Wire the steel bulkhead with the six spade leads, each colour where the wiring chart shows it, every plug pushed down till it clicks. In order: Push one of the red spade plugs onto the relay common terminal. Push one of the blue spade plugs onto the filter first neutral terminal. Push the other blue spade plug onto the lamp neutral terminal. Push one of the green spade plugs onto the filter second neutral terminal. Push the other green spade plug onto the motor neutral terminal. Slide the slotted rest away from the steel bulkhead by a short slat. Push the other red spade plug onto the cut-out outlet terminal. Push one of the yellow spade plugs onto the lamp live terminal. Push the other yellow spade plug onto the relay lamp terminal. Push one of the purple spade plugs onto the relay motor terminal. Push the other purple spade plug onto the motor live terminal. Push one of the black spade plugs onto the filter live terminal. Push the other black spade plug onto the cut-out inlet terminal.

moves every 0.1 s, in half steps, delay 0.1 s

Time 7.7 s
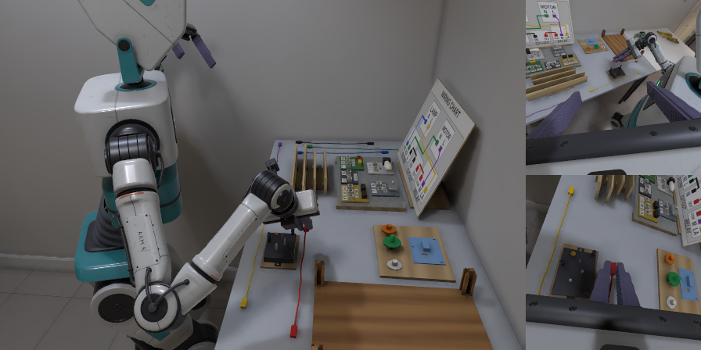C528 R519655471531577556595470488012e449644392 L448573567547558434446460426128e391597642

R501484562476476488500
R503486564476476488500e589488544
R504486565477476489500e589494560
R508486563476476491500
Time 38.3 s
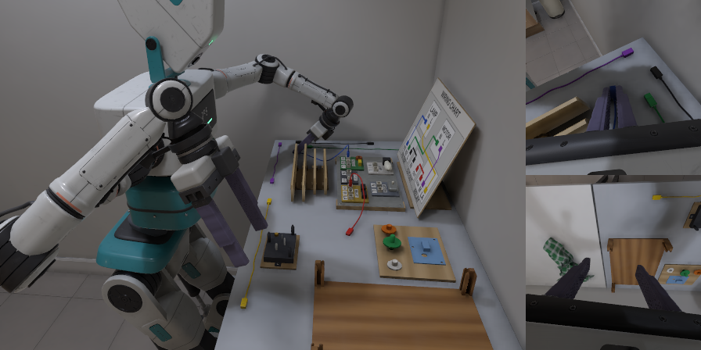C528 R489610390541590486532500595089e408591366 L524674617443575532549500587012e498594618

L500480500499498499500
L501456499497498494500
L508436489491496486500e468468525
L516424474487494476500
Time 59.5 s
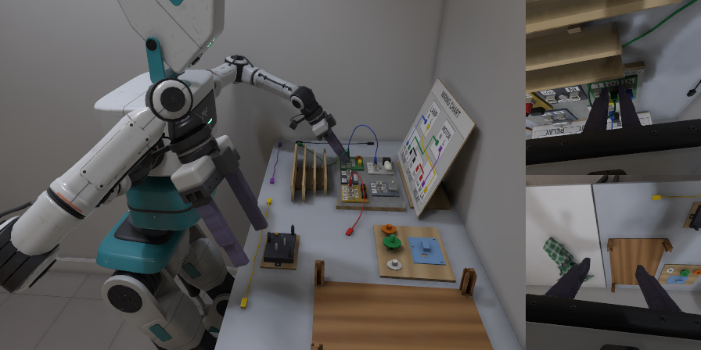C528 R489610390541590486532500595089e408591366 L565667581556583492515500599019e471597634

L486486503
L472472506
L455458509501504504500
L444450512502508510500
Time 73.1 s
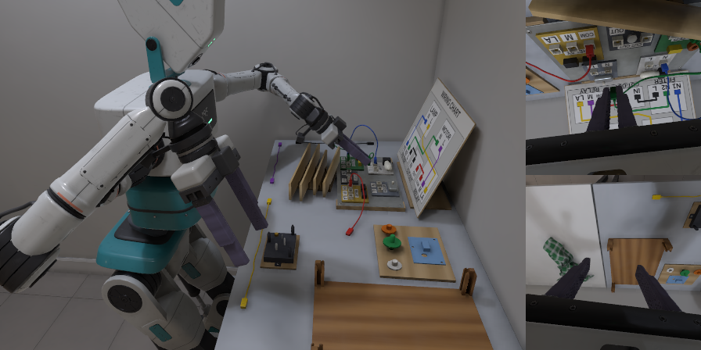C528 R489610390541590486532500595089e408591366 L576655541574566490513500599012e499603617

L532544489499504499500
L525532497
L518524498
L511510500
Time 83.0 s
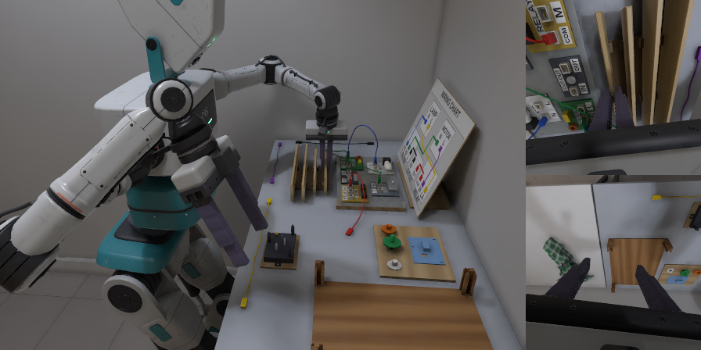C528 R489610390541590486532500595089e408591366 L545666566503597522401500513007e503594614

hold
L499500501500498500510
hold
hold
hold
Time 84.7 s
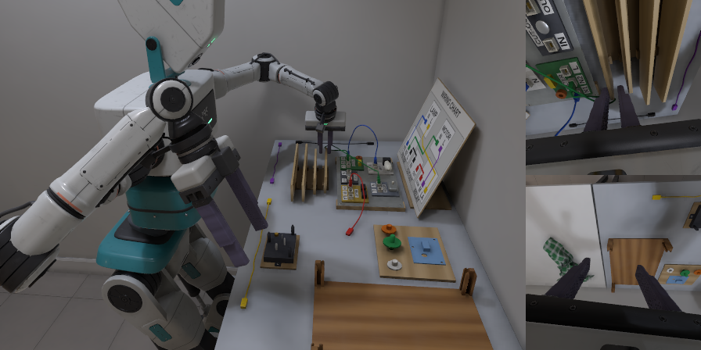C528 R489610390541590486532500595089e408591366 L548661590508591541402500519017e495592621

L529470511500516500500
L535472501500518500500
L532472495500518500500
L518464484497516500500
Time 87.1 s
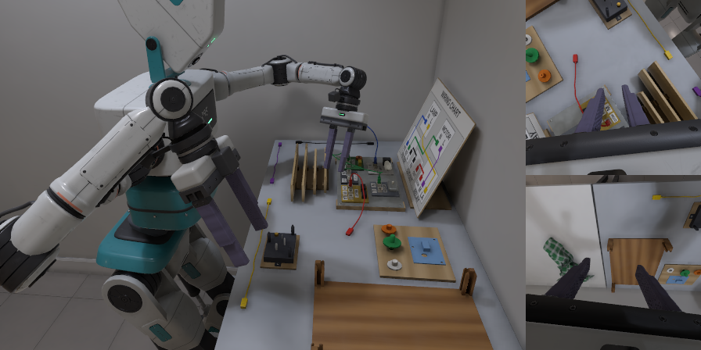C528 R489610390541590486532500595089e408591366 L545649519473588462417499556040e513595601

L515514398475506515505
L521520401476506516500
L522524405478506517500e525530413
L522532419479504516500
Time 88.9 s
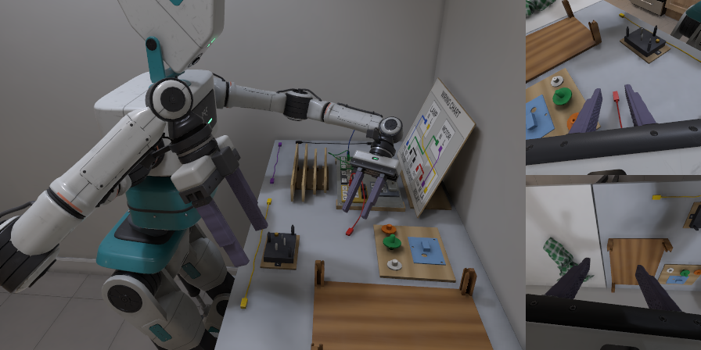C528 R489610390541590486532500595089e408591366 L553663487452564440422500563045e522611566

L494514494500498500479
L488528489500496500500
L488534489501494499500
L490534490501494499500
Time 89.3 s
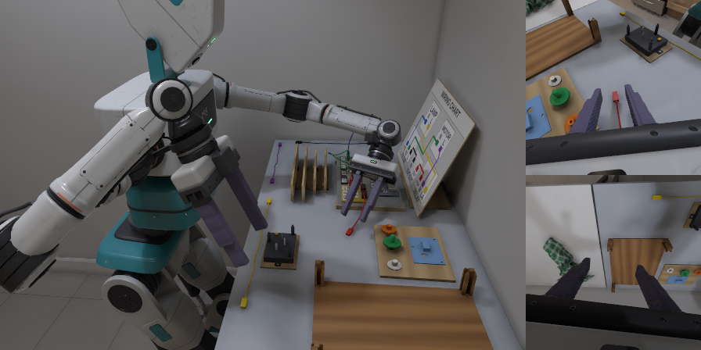C528 R489610390541590486532500595089e408591366 L551666486453564439421500561045e521614568

L491530495500496500500
L497524497
L499518499500498500500
L499514499
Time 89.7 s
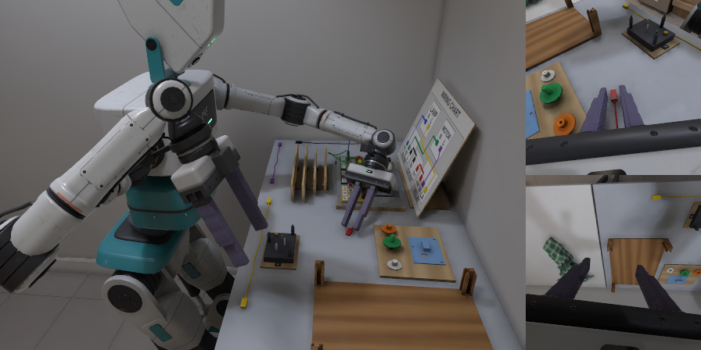C528 R489610390541590486532500595089e408591366 L550673484455564438419500559024e520617569

hold
hold
L500500500500500500476
hold
hold
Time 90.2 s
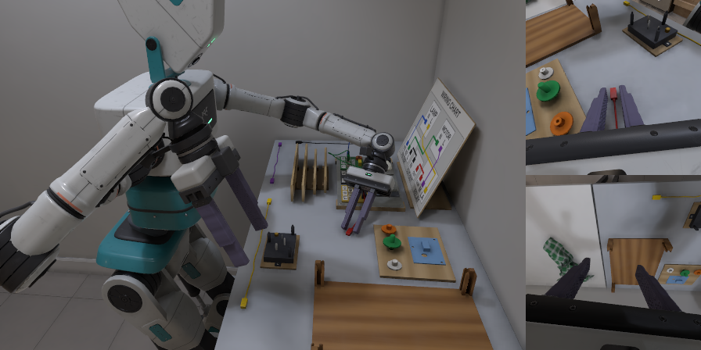C528 R489610390541590486532500595089e408591366 L550674484455564438419500559024e520617569

hold
hold
hold
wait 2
L500478500500502497500
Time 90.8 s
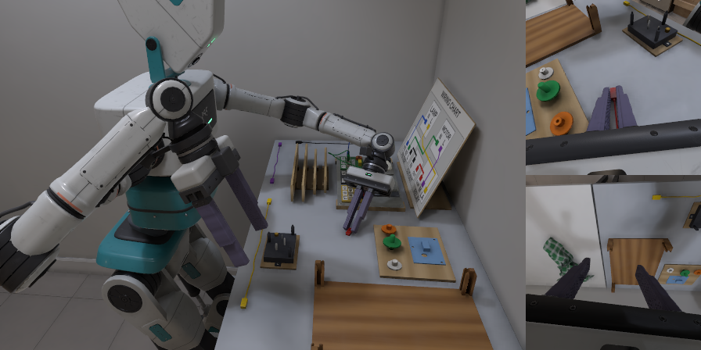C528 R489610390541590486532500595089e408591366 L550674484455564438419500559012e520617569

L499454501501504493500
L499434513507508484500e509452531
L496424524509514476500e509436539
L494422538512518470500
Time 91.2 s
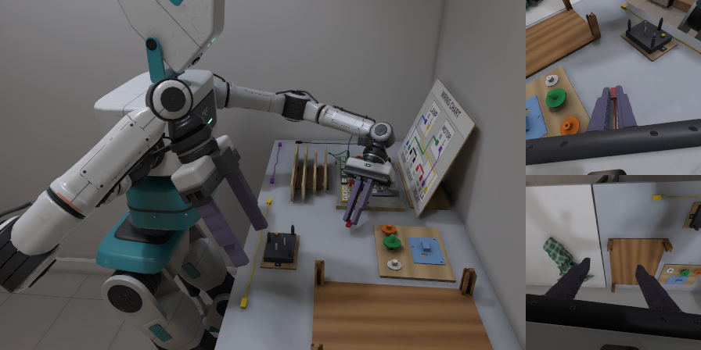C528 R489610390541590486532500595089e408591366 L550663486459571442422505562012e521608575

L491424550512518470500
L493430557512518470500
L493436562512518470500
L496444565514518471500
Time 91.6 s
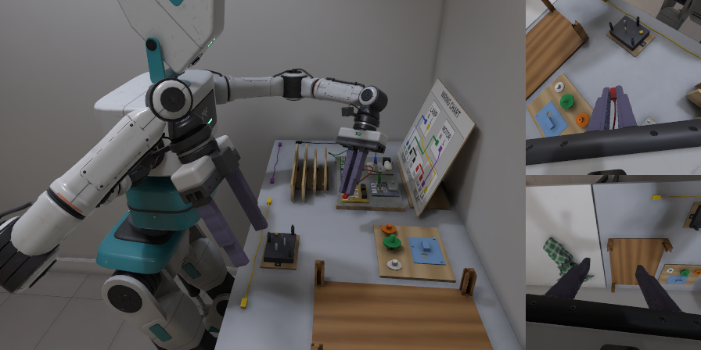C528 R489610390541590486532500595089e408591366 L548647497471584455434516573012e519596587

L497454567514518471500
L500462566512518470500
L501468568512518470500
L501476568514518471500e475472543
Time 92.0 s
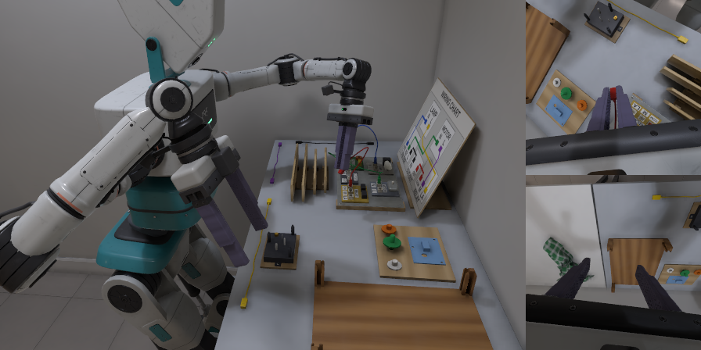C528 R489610390541590486532500595089e408591366 L547637512486593466449522583012e515588597

L501482568514518469500e470474549
L503488569514518469500
L503494569512518470500
L503504566514518471500
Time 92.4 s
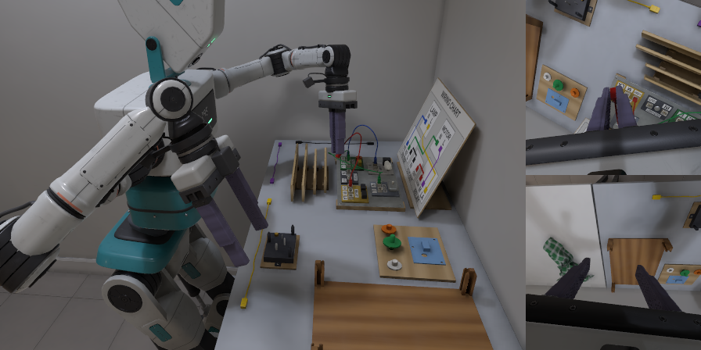C528 R489610390541590486532500595089e408591366 L547633527505597477466524591012e507585609

L504508562514516469500
L505516558514516469500
L505526555512518470500
L507536548514518471500
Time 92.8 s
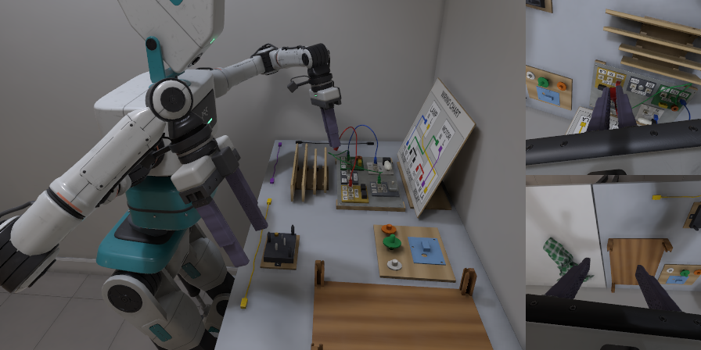C528 R489610390541590486532500595089e408591366 L548636541526595485484520597012e497587619

L509546539512516470500
L513554529512516470500
L517560519512518470500
L523564511514518469500
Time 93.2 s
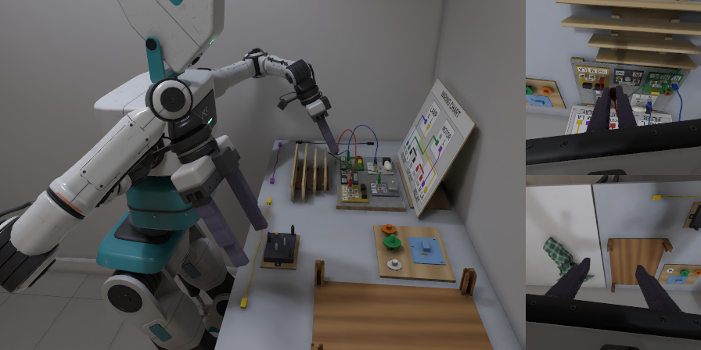C528 R489610390541590486532500595089e408591366 L550647549545588489501511599012e489593625

L528564505511516469500
L532554498508514474500
L535542495505510480500
L531530494504506490500e514504491
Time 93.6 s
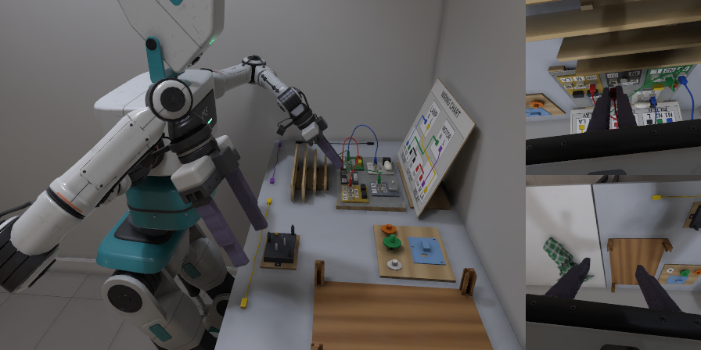C528 R489610390541590486532500595089e408591366 L557660550561578490514502599012e488598626

L524520495501502496500e514498491
L514508500e508502491
hold
L500500500
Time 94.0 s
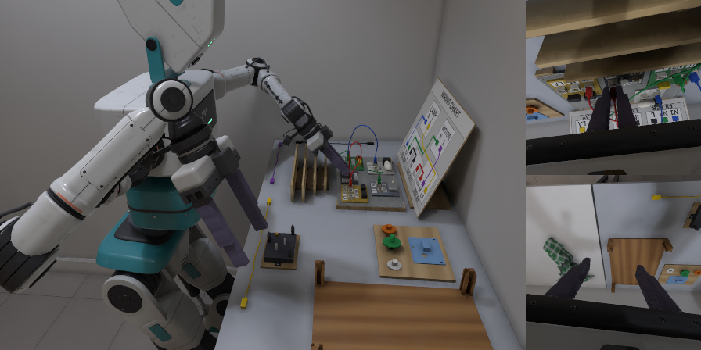C528 R489610390541590486532500595089e408591366 L561663549564576490515500599012e490598625

hold
hold
L500506500
L497510500
L497512500
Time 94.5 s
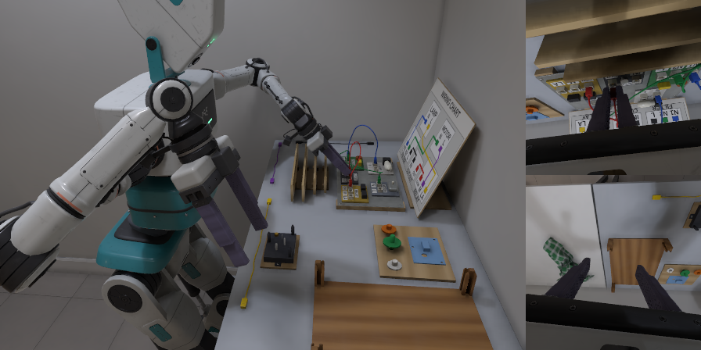C528 R489610390541590486532500595089e408591366 L561664549564576490515500599012e490599624

L500512500
L500512500
L500514500
L500518500
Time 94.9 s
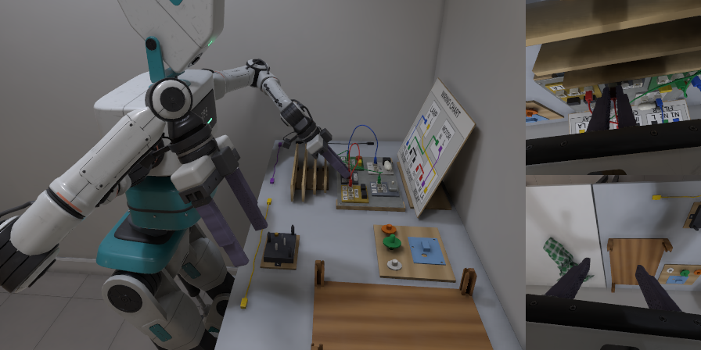C528 R489610390541590486532500595089e408591366 L561666549565575490515500599012e490599624

L500522500
L500528500
L500530500
hold
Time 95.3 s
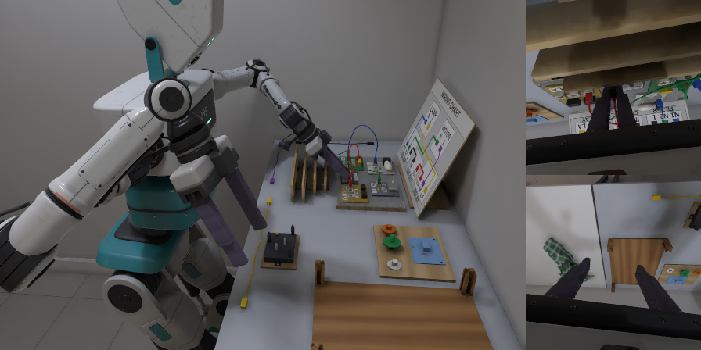C528 R488610390541590486532500595089e408591366 L561667549566575490515500599012e490600624

L497524500
hold
hold
L497514500
L497506500502500507510
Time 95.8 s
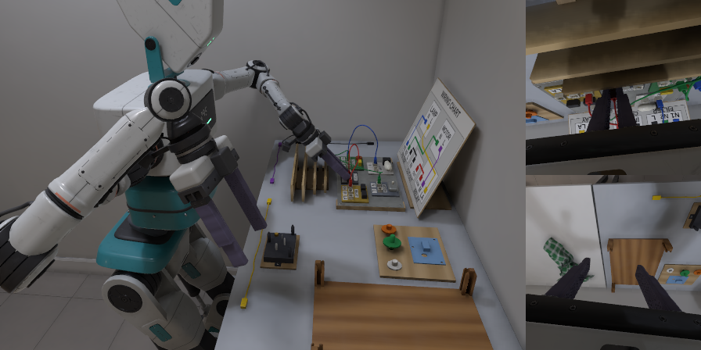C528 R489610390541590486532500595089e408591366 L561667549566575490515500599012e490600624

L499504499500500506507
hold
hold
L499498501
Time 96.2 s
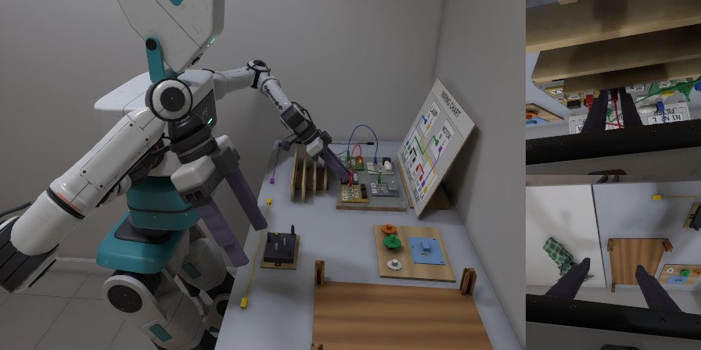C528 R489610390541590486532500595089e408591366 L561668549564576490515500599019e491600624

L485486505
L469474506501500501500
L465472505509506505500
L469474503516512512500
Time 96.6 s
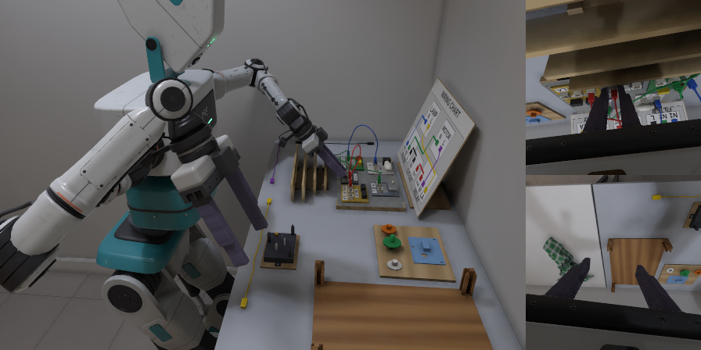C528 R489610390541590486532500595089e408591366 L555663550563577491517498599019e488598626

L476474502520516517500
L479472499523518519503
L477472498523520519500
L474472495523520519506
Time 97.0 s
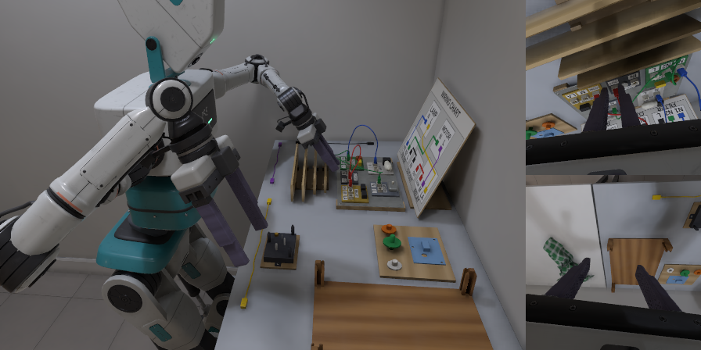C528 R489610390541590486532500595089e408591366 L550657550550586496532486594019e492594623

L474474495524518521500
L473474491524518521510e538472470
L470476488523520519500
L464476488523520519503
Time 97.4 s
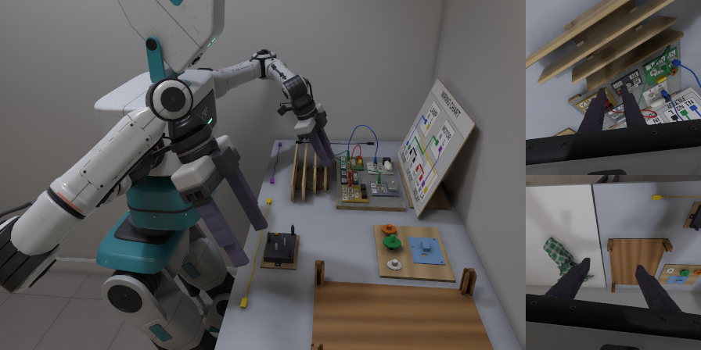C528 R489610390541590486532500595089e408591366 L544651548537593505548476584029e500589617

L463480487523518519500
L460482484523518519503
L457484481524520521500
L454486481524520521504
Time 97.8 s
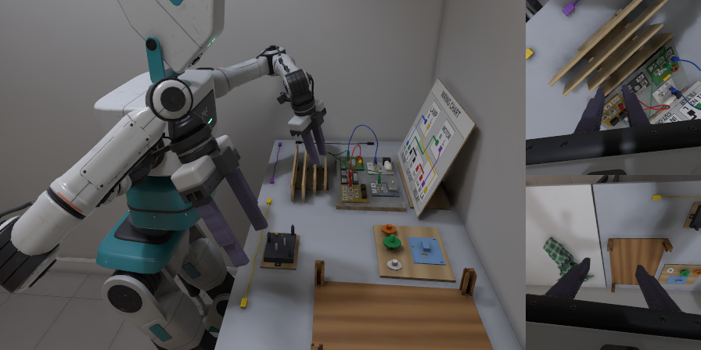C528 R489610390541590486532500595089e408591366 L535647544524596518564471571035e508585607

L453490480523518519500e533470440
L453494480523518519503e528460436
L450496480523520519500e524458432
L449498478523520519503e521460429
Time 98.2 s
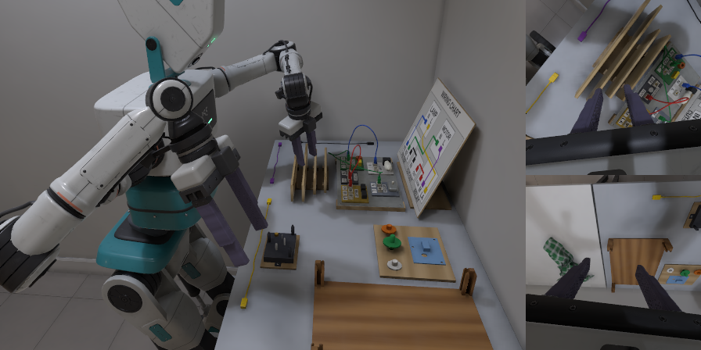C528 R489610390541590486532500595089e408591366 L524645539513594532578470555042e515577593

L447502477523518519500e517458422
L450506477523518519500e511454416
L450508477523520519500e507456412
L450512477522520521500e502466411
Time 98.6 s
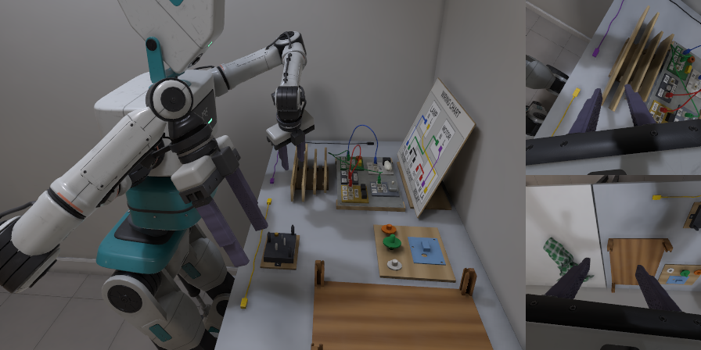C528 R489610390541590486532500595089e408591366 L513646534505588547589474538045e518567574

L453516477522518521500e501482409
L457520478523518519500e498492407
L457526481523520519500e500510411
L460530481522520521500e503532419
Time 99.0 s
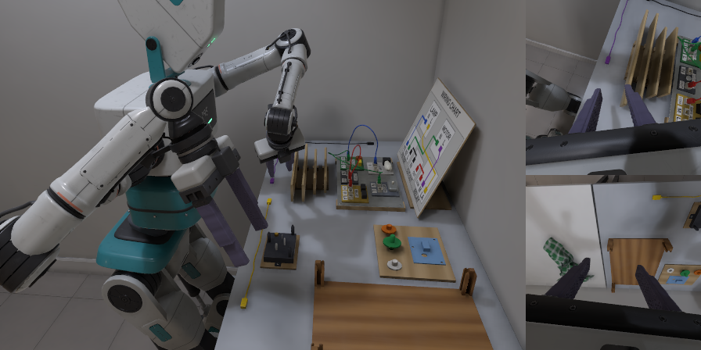C528 R489610390541590486532500595089e408591366 L503651529500579562597484520045e519566553

L466536484522518521500e498538421
L471540486522518518500e489528420
L481542490520518517500e487530430
L490540496516514515500
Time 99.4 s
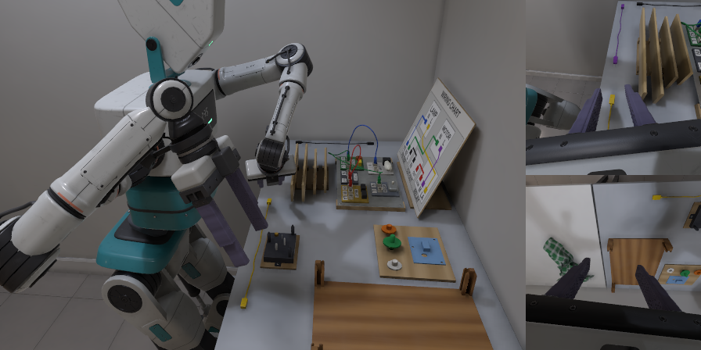C528 R489610390541590486532500595089e409591366 L497659526499567574600497504045e517573536

L496524499509508508500
L500508500
hold
hold
L500514508499500499479
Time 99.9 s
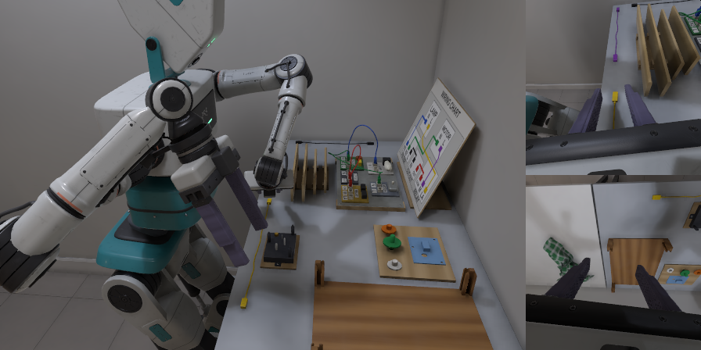C528 R489610390541590486532500595089e408591366 L496663526499564577600500501045e517577533

L500530514
L499534516
L499532513
L500528508
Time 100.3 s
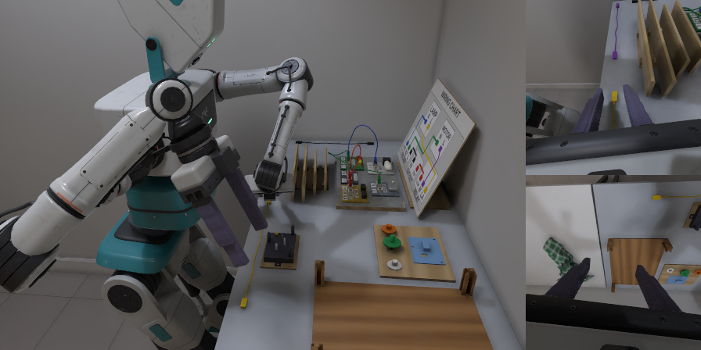C528 R489610390541590486532500595089e408591366 L496668529499564577600500501024e518581533

L501524504497502500500
L500518503
L500514503500500500500
L500508500
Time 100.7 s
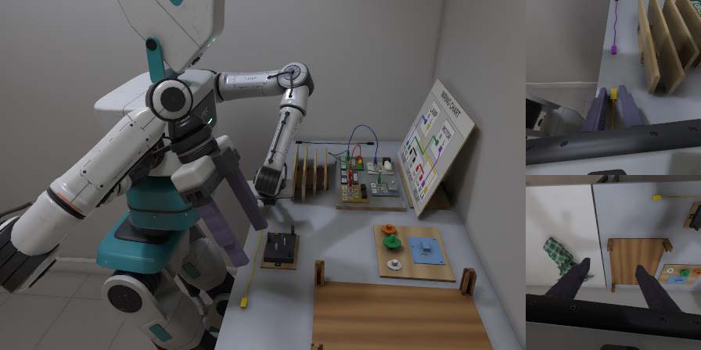C528 R489610390541590486532500595089e408591366 L496673530500565576600500500024e519584533

hold
hold
L500500500500500500476
hold
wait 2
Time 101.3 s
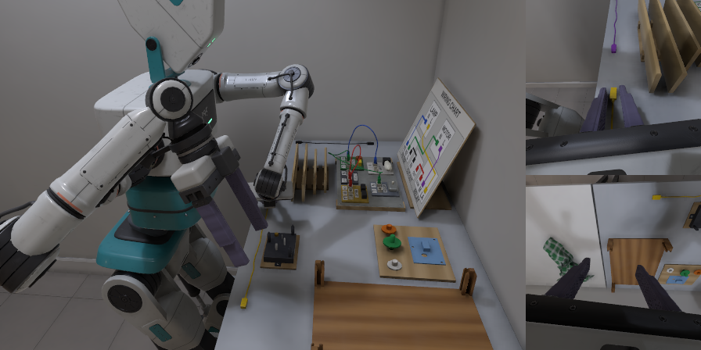C528 R489610390541590486532500595089e408591366 L496674530500565576600500500024e519584533

hold
hold
hold
hold
L499480501497500500500
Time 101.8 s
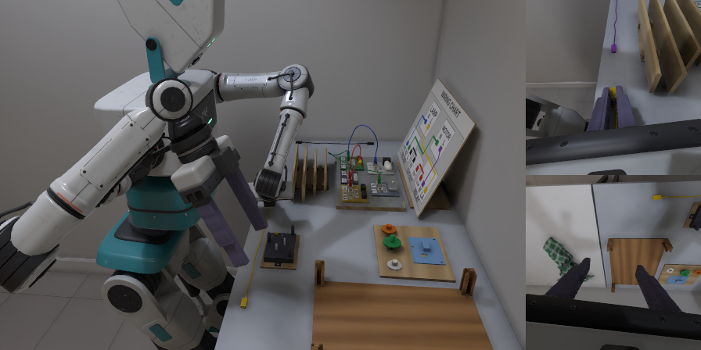C528 R489610390541590486532500595089e408591366 L496674530500565576600500500012e519584533

L499456504494500500500
L496434513487498499500e504434548
L489420523483498500500e501420571
L484412531480498500500e496420591
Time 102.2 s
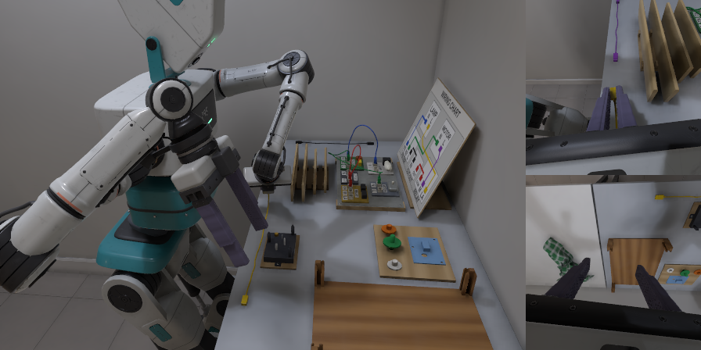C528 R489610390541590486532500595089e408591366 L495660532500572570600499501012e519571544

L482410536482498502500e489426598
L482408536482496502500e479430605
L481408537480496500500
L479406536479496502500
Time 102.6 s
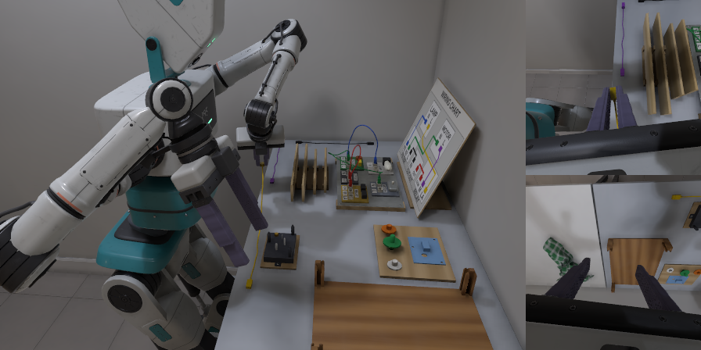C528 R489610390541590486532500595089e408591366 L491640540500582557600499502012e514555567

L479406533477496503500
L481406529475496501500
L484406526473494499500e436484616
L493412521472490501500e437502609
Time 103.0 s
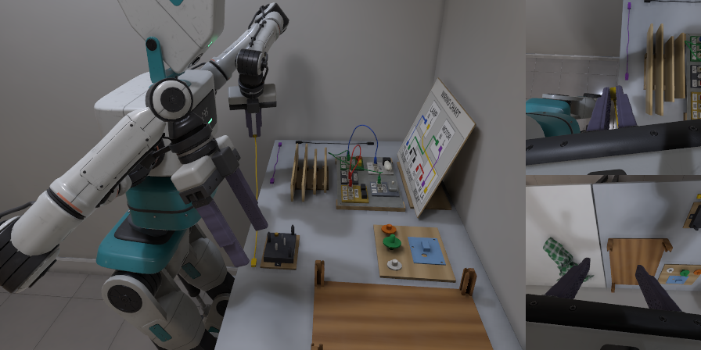C528 R489610390541590486532500595089e408591366 L487620546499592538600499506012e501549594

L503422517469486501500e444520596
L516438510467482499500e453530580
L528454502470480496500
L541470495473478496500
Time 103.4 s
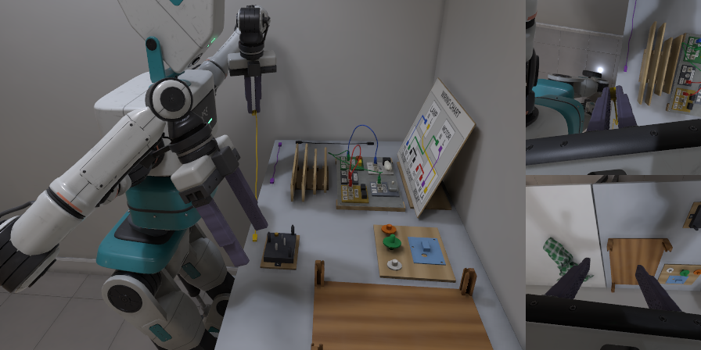C528 R489610390541590486532500595089e408591366 L490606549498599514598500518012e490555613

L552482489474476495500
L559494488474474492500
L563504489476472491500
L568510487479472491500
